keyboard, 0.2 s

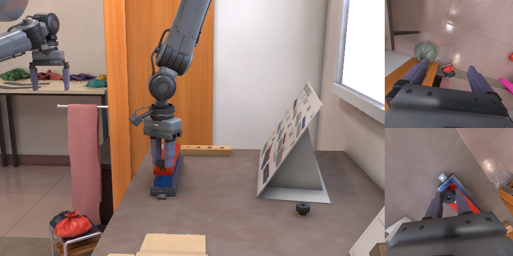R -80 370 1072, 0 100 0, -81 0 58, 32. L -481 217 1406, 0 100 0, -100 0 -5, 94. Base. Camera 466, 0 25 97, 100 0 0

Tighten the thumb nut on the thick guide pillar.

R> z12
